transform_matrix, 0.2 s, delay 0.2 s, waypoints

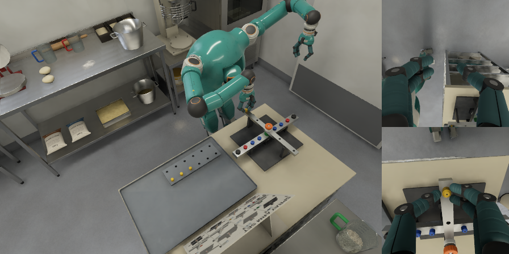R 335 -116 125, 0 6 -100, 15 99 6, 14, tips 0 -16 145, 12 15 146, -12 15 146. L 340 369 221, 1 0 -100, 99 -14 1, 40, tips 0 29 146, 12 -29 146, -12 -28 146. Base. Camera 892 -880 1099, -53 36 -76, 65 75 -10
right matrix: -0.989 0.148 0.001 0.335 0.148 0.987 0.064 -0.116 0.009 0.063 -0.998 0.125; gripper: 0.014; thumb: 0.000 -0.016 0.145; index: 0.012 0.015 0.146; middle: -0.012 0.015 0.146
left matrix: 0.141 0.990 0.007 0.340 0.990 -0.141 -0.003 0.369 -0.002 0.008 -1.000 0.221; gripper: 0.040; thumb: 0.000 0.029 0.146; index: 0.012 -0.029 0.146; middle: -0.012 -0.028 0.146
base: 0.000 0.000 0.000

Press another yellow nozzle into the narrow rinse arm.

right matrix: -0.989 0.149 0.000 0.344 0.148 0.987 0.064 -0.161 0.009 0.063 -0.998 0.152; gripper: 0.022; thumb: 0.000 -0.020 0.145; index: 0.012 0.020 0.146; middle: -0.012 0.020 0.146
left matrix: 0.142 0.990 -0.002 0.341 0.990 -0.142 0.000 0.368 0.000 -0.002 -1.000 0.220; gripper: 0.041; index: 0.012 -0.029 0.147; middle: -0.012 -0.029 0.147
